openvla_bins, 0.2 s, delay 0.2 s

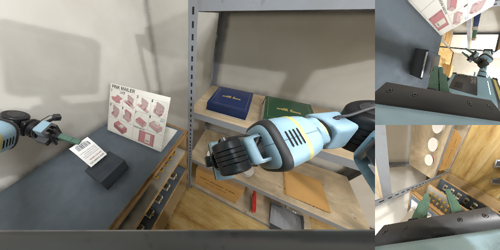R 103 141 482, 2 33 94, 15 93 -33, 40. L -472 73 535, 87 40 30, 48 -48 -74, 0. Base. Head 0 41. Camera 584, 0 -75 -66

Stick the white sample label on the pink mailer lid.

128 128 128 128 128 128 94 136 117 114 158 141 187 0 128 128 128 128 128
